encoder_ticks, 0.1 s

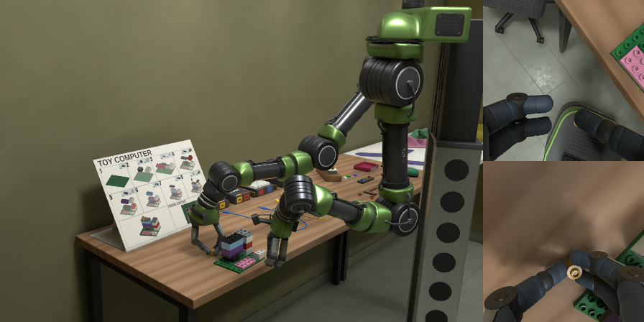R joints -44 40 51 -13 -60 -155, 562 220 18, -12 -4 -99, -92 -37 12, 3, tips 0 -4 143, 12 15 146, -12 18 146. L joints 42 -16 130 47 -112 81, 352 346 67, 23 7 -97, 33 -94 1, 19, tips 0 19 129, 12 -18 130, -12 -18 130. Torso joints 588. Base. Camera 139 1563 672, 23 -94 -26, -97 -24 2
1550,2499,2624,1896,1367,289,3,0,-4,143,12,15,146,-12,18,146,2526,1870,3525,2578,775,2975,19,0,19,129,12,-18,130,-12,-18,130,588,0,0,2048

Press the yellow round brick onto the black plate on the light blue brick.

1550,2499,2625,1896,1368,289,0,0,5,138,12,7,143,-12,9,143,2526,1870,3525,2578,775,2975,19,0,18,129,12,-18,130,-12,-18,130,587,0,0,2048
